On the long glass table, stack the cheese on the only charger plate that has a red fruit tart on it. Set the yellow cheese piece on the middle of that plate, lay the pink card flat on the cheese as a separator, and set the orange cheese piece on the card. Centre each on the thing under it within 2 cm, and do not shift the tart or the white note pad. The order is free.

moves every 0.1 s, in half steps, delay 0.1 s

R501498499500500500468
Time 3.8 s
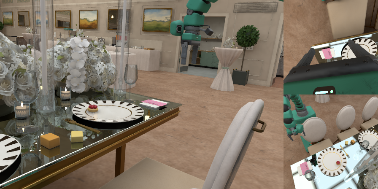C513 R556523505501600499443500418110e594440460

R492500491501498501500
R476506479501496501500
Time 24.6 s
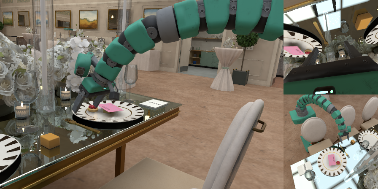C513 R453562432453583530446500416084e538481398

R461502395501484504500
R458506398501486504500
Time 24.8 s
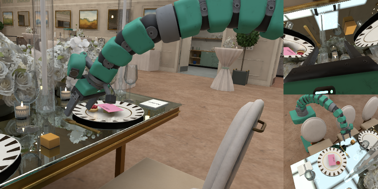C513 R450562421450582527452500412084e536482392

R455510415
R456516439
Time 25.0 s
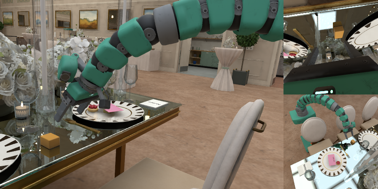C513 R445563411448582526456500410084e533485386

R465520465
R473514487
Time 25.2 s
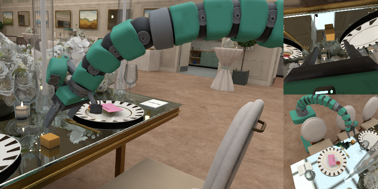C513 R441565406448582525456500410084e532488384

R486510500
R496500501500498503500
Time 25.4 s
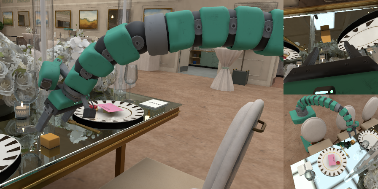C513 R438568404449582525456500410084e529494382

hold
hold
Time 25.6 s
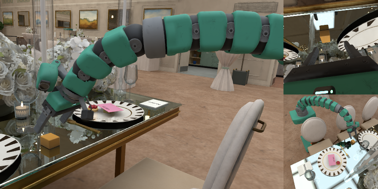C513 R438568404448582525457500410084e529493382

hold
hold
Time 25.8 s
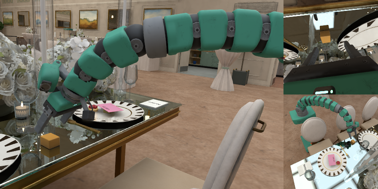C513 R438568404447581525457500410084e530493382

hold
R499494501
hold
R500496500
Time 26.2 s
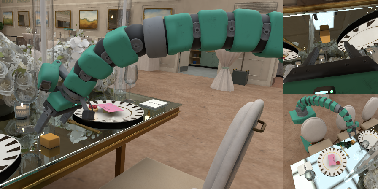C513 R438567405447581525457500410084e529493383

hold
hold
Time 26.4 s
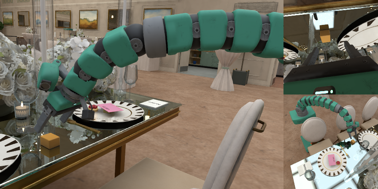C513 R438567404447581525457500410084e529493383

R499512510500502500500
R493528521499502499500
R489544528500504497500
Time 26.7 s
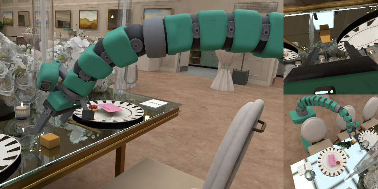C513 R437569406448582525456500410084e528496384

R489550528500504497500
R487548521
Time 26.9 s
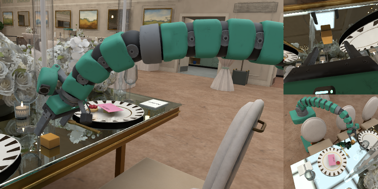C513 R436574409449582526455500411084e526503385

R487536516
R489526508
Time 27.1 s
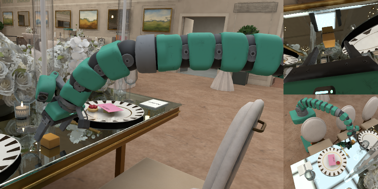C513 R434579411450583526455500411084e525509386

R494514506
R500510503500500500500
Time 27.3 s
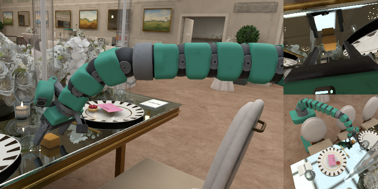C513 R433581412450583526455500411084e524512387

hold
R500496500
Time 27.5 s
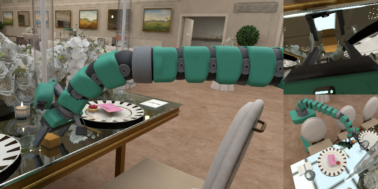C513 R433583412450583526455500411084e524513387

hold
R501496499500500500460
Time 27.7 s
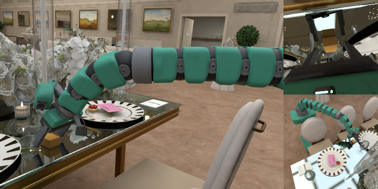C513 R433582412450583526455500411084e524513387

R501498499500500500460
R500498500500500500460
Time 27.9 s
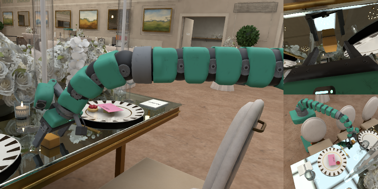C513 R433582412450583526455500411084e524512387

hold
R501496501500500500480
